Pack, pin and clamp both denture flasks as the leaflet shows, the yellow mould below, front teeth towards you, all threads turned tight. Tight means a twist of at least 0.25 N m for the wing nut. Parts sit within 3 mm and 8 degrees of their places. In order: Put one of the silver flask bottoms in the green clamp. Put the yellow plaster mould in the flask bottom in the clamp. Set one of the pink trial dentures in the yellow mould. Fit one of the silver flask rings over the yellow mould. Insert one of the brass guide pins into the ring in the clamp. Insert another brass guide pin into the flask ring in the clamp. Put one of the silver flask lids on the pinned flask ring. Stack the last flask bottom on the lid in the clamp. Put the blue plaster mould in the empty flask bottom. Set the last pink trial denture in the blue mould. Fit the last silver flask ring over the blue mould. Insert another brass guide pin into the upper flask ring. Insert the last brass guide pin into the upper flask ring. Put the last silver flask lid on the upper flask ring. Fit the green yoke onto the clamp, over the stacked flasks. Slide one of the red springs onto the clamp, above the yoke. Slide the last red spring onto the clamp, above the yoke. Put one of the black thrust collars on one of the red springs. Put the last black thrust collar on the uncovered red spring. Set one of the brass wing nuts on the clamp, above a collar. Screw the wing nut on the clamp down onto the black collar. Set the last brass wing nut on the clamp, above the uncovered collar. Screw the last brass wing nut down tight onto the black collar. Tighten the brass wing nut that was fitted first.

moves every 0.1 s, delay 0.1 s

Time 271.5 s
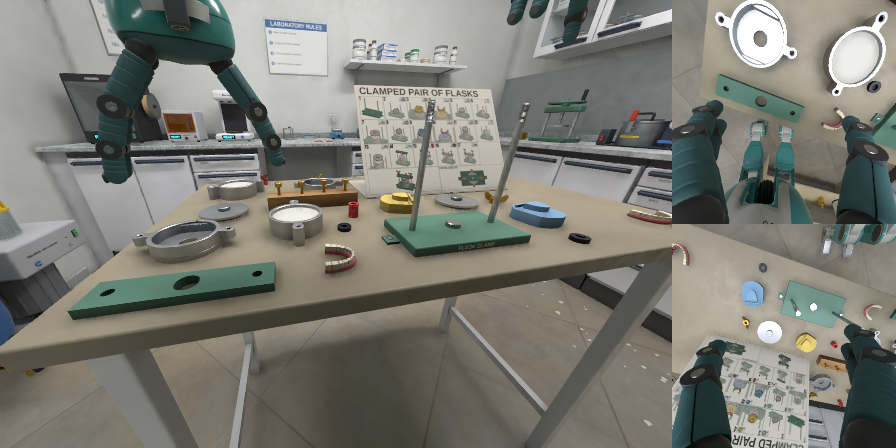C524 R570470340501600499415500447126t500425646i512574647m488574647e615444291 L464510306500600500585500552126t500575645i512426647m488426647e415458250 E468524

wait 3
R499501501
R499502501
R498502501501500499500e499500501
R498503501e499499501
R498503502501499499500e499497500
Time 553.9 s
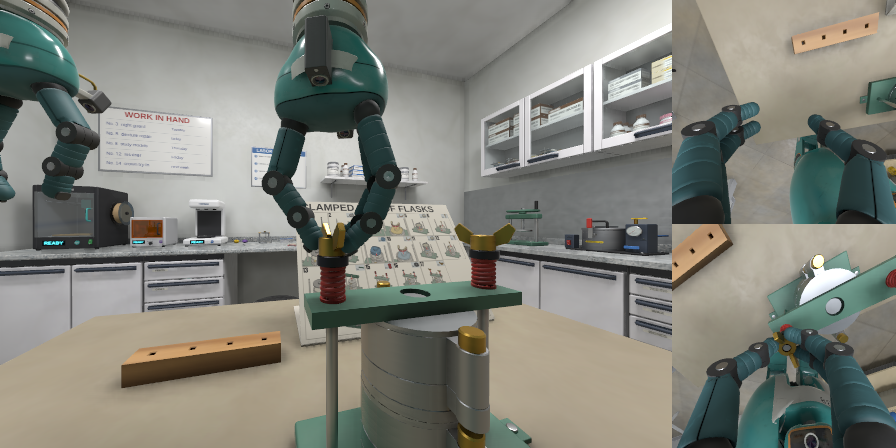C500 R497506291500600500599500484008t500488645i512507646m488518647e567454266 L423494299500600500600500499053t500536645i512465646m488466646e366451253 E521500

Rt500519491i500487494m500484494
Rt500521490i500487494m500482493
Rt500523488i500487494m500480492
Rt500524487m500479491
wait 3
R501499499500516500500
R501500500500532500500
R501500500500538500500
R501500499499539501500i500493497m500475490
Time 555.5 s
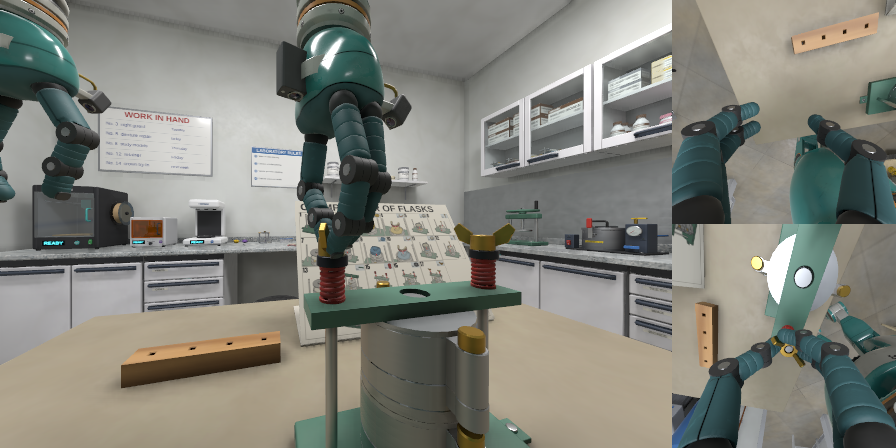C500 R498506291500600500554500416005t500489645i512501644m488520647e568450265 L423494299500600500600500499053t500536645i512465646m488466646e366451253 E521500

hold
R498500499500505501500t500523487i500495498m500476490
R499500499500519501500
R500500499500533500500
R500500499500540500500e499487495
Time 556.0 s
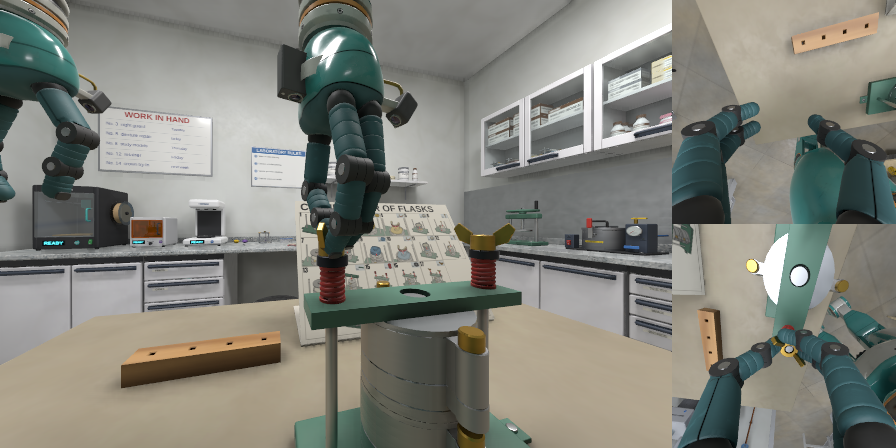C500 R498506291500600500544500410005t500489645i512501644m488521647e568450264 L423494299500600500600500499053t500536645i512465646m488466646e366451253 E521500

R500500500500541501500
R499500500500541501500
R499500500500540501500i500496498
R498500500500527501500
hold
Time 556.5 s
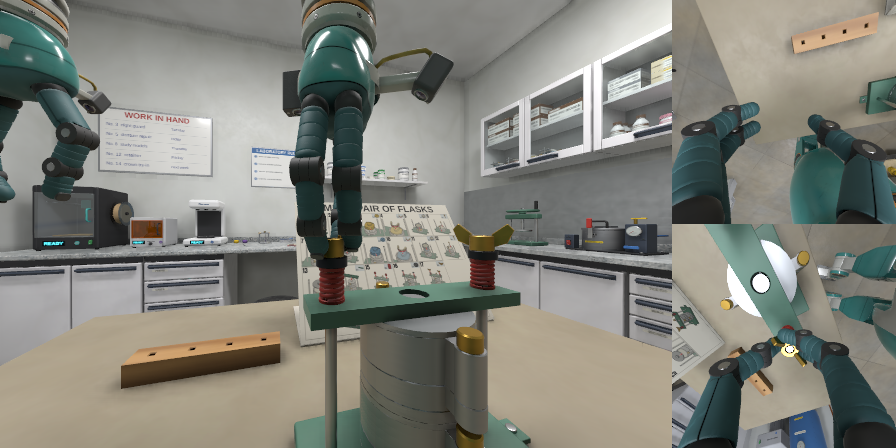C500 R499506291500600500477500403005t500490645i512501644m488523647e568445262 L423494299500600500600500499053t500536645i512465646m488466646e365451254 E521500

Ri500497499m500473489
hold
R497500501500506500500
R498500501500510500500
R499500501501513501500
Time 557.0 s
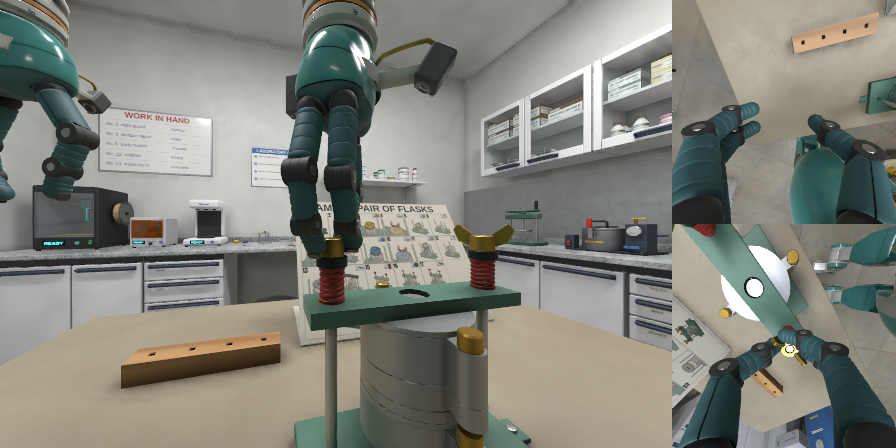C500 R499506291501600499469500405006t500490645i512501644m488523647e568444262 L423494299500600500600500499053t500536645i512465646m488466646e366451254 E521500

R499500501501511501500
R499500501i500498500
hold
hold
R499500501500509500500
R500500500500512500500
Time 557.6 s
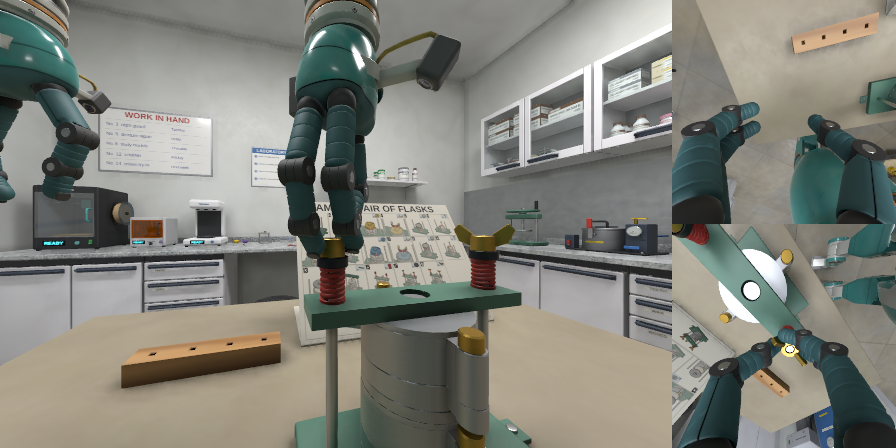C500 R499506291500600500463500407006t500490645i512502645m488523647e568444262 L423494299500600500600500499053t500536645i512465646m488466646e366451254 E521500

R500500501501510501500
hold
R499500501500505500500
hold
hold
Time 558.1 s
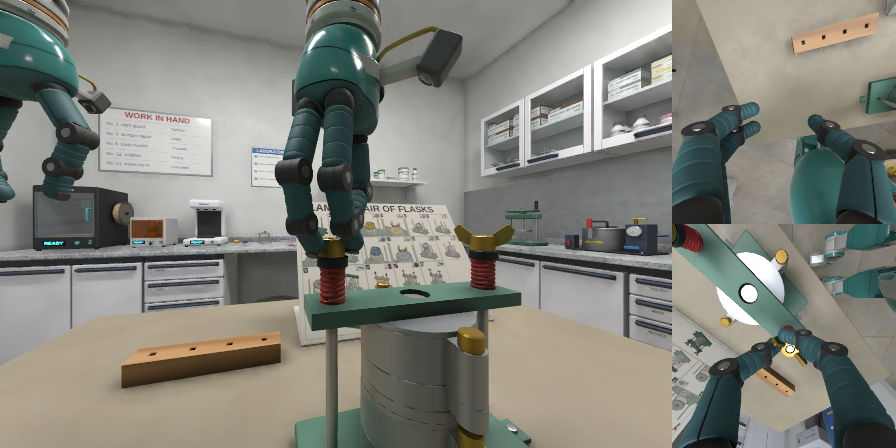C500 R499506291500600500457500410006t500490645i512502645m488523647e568443262 L423494299500600500600500499053t500536645i512465646m488466646e366451254 E521500

R500500500501510500500
R500500500501514500500i500499500m500472488
R500500501500511500500
R500500501
hold
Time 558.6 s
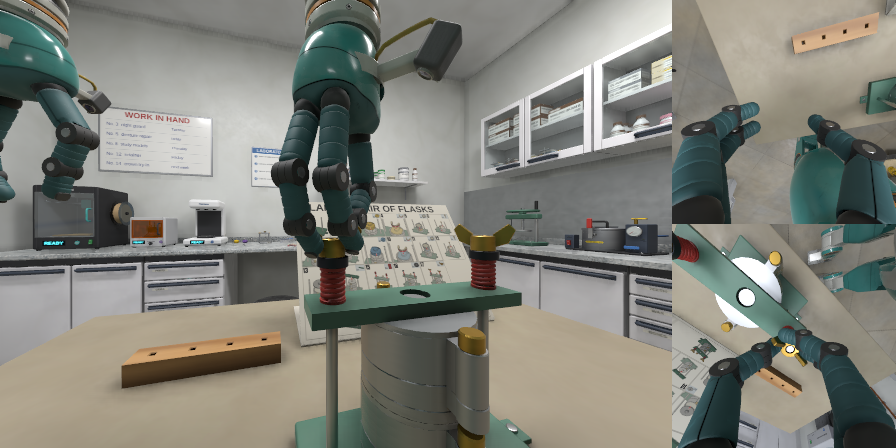C500 R500506290500600500449500414006t500490645i512502645m488523647e568443261 L423494299500600500600500499053t500536645i512465646m488466646e366451254 E521500

hold
R500500500501508501500
R500500500501512501500
R500500500500510500500
hold
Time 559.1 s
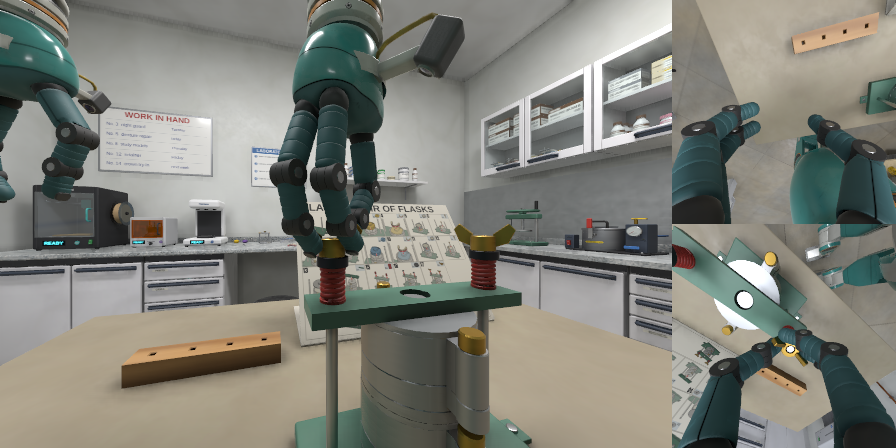C500 R500506290500600500443500418006t500490645i512502646m488523647e569442261 L423494299500600500600500499053t500536645i512465646m488466646e366451254 E521500

hold
R500500500500508500500
R500500500500512500500
hold
Ri500500499m500471487
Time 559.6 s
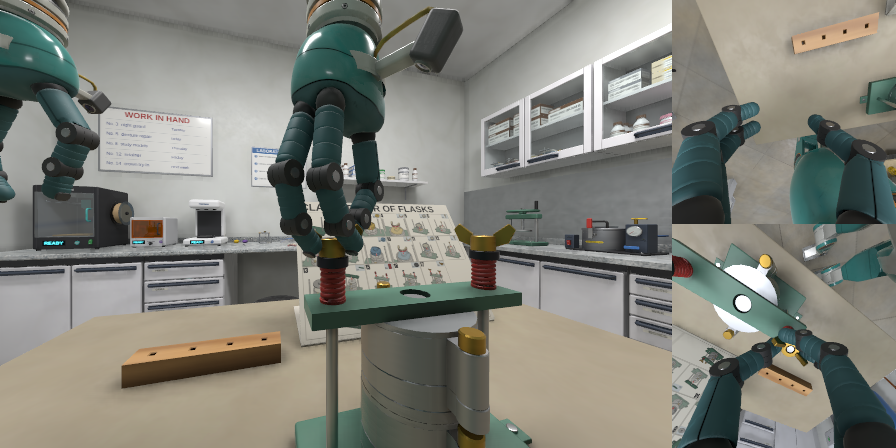C500 R500506290500600500438500422006t500490645i512502646m488523647e568442261 L423494299500600500600500499053t500536645i512465646m488466646e366451253 E521500

hold
hold
R500500500501509500500
R500500500501512500500i500500501
R500500500500510500500
hold
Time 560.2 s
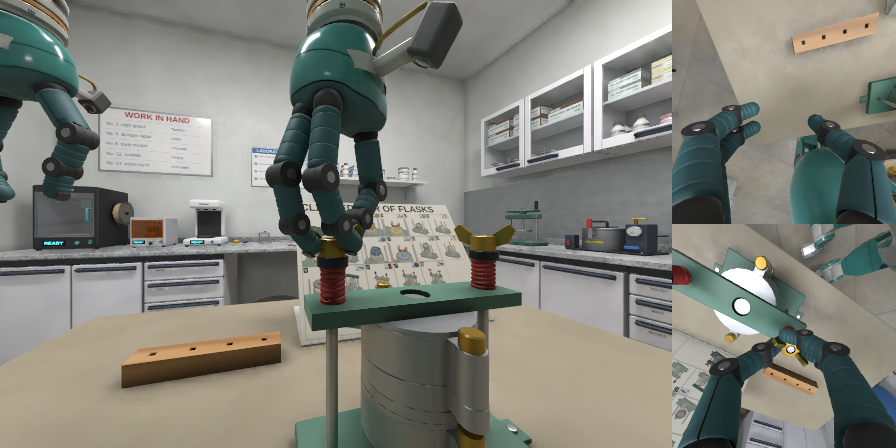C500 R500506290500600500433500426006t500490644i512503645m488524647e568441261 L423494299500600500600500499053t500536645i512465646m488466646e366451254 E521500

hold
R500500500500509500500
R500500500500512500500
hold
hold
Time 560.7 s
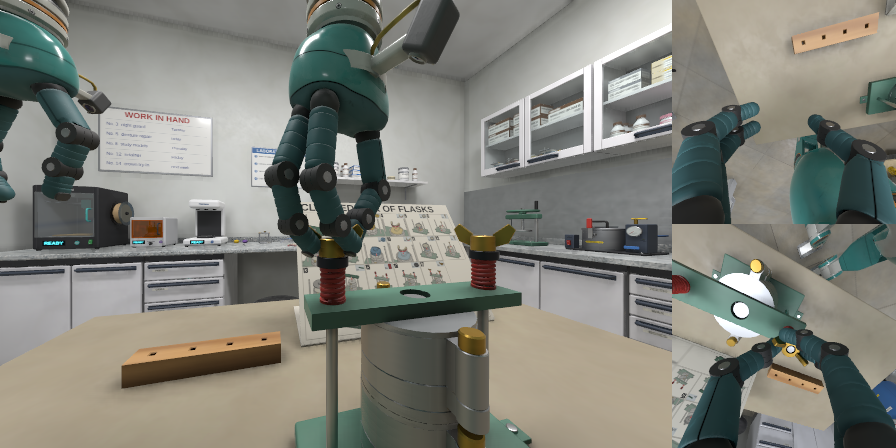C500 R500506290500600500428500431006t500490644i512503646m488524647e568441260 L423494299500600500600500499053t500536645i512465646m488466646e366451254 E521500

R500500500501509500500
R500500500501513500500
hold
R500500501500507501500
hold
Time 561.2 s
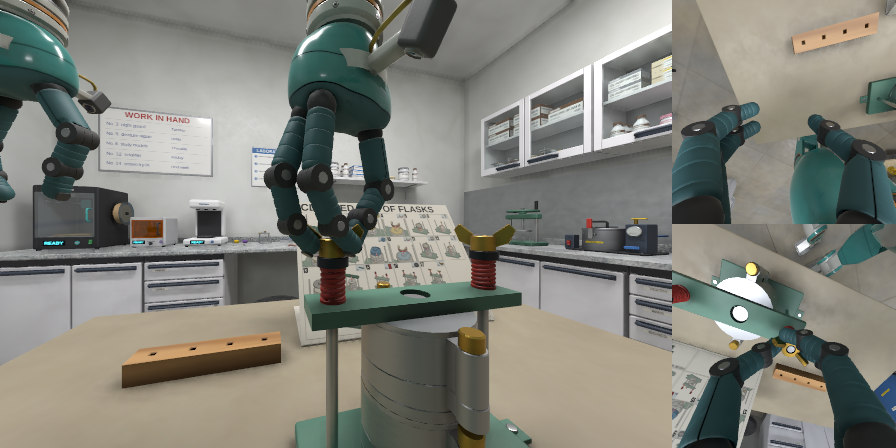C500 R500506290500600500423500436006t500490644i512503646m488524647e568440260 L423494299500600500600500499053t500536645i512465646m488466646e366451254 E521500

hold
R500500500500509500500
R500500500500512500500
R500500500500510500500
hold
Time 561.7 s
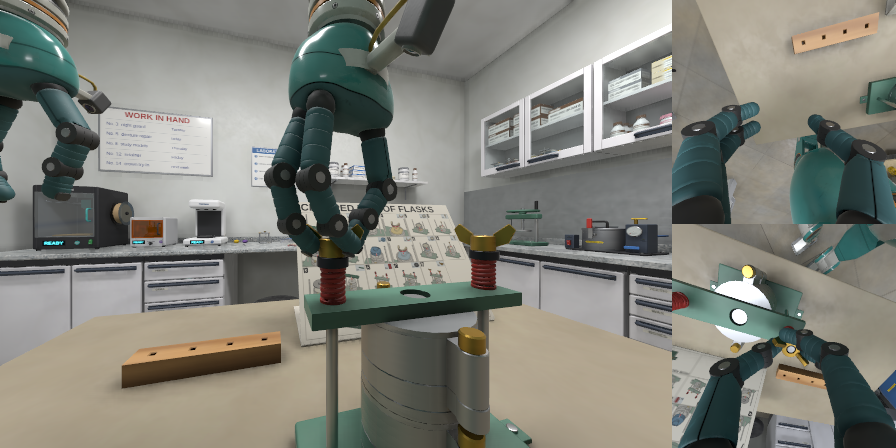C500 R500506290500600500419499441006t500490644i512503646m488524647e568440260 L423494299500600500600500499053t500536645i512465646m488466646e366451254 E521500

Rt500521488m500469487
hold
R500500501501506500500
R500500501501509500500
R500500500500512500500
R500500500500511500500
hold
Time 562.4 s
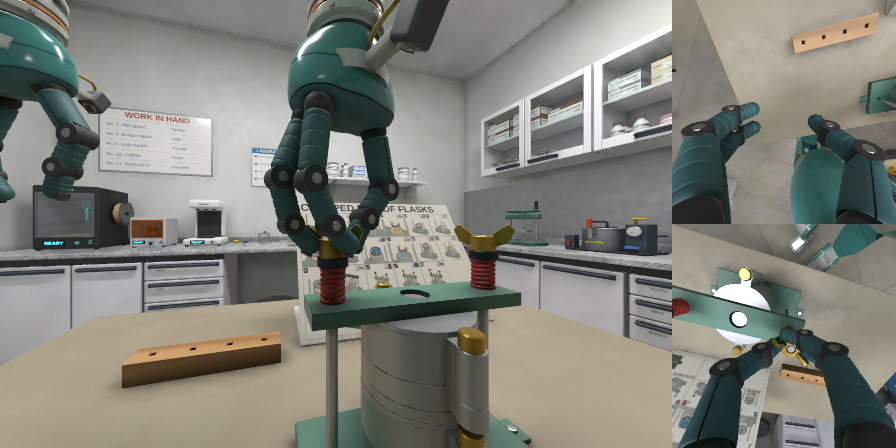C500 R500506290500600500416500446007t500490644i512503646m488525647e568439260 L423494299500600500600500499053t500536645i512465646m488466646e366451254 E521500

R500500501
hold
hold
R500500501500509500500
R500500500500512500500
hold
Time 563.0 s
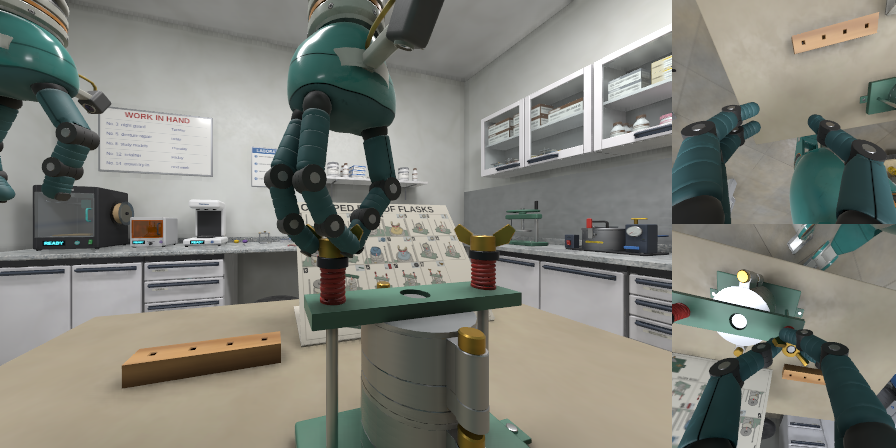C500 R500506290500600500414500450007t500490644i512503646m488525647e568439260 L423494299500600500600500499053t500536645i512465646m488466646e366451254 E521500

R500500501501507500500
hold
R500500501500506500500
hold
R500500501500507500500
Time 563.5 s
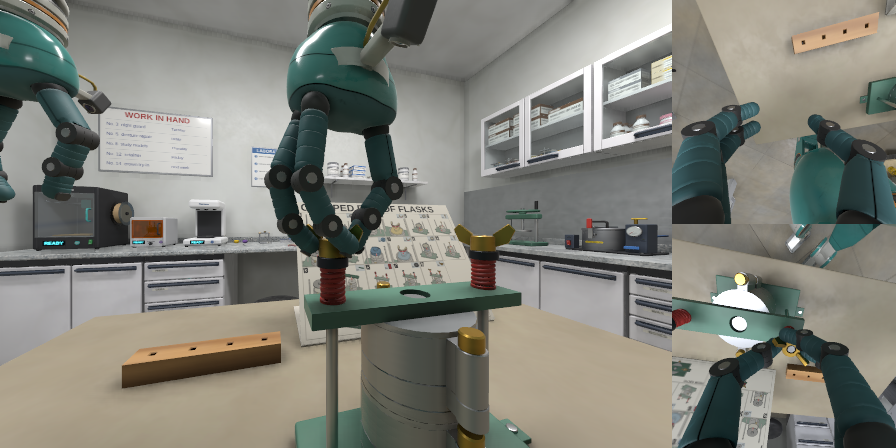C500 R500506289500600500412500453007t500490644i512503646m488525647e568439259 L423494299500600500600500499053t500536645i512465646m488466646e366451254 E521500

R500500500501510500500
R500500500501512500500
R500500500500510500500
hold
hold
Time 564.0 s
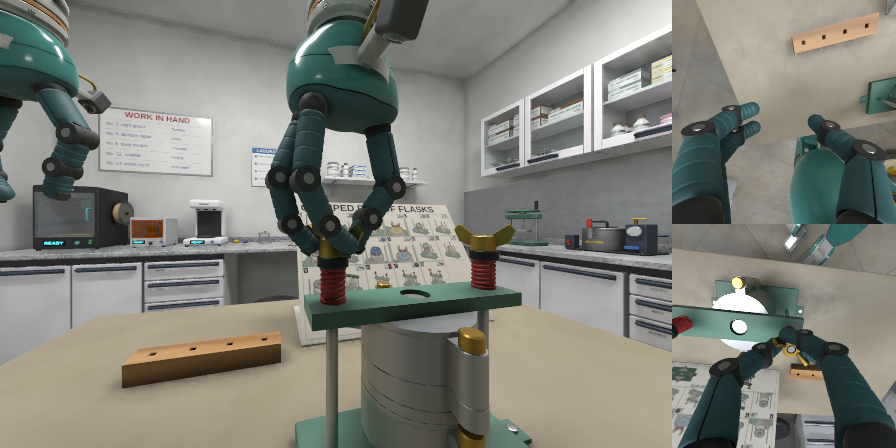C500 R500506289500600500409500459007t500490644i512503646m488525647e568438259 L423494299500600500600500499053t500536645i512465646m488466646e366451254 E521500

R500500500500510500500
R500500500500513500500
R500500500500511500500
hold
hold
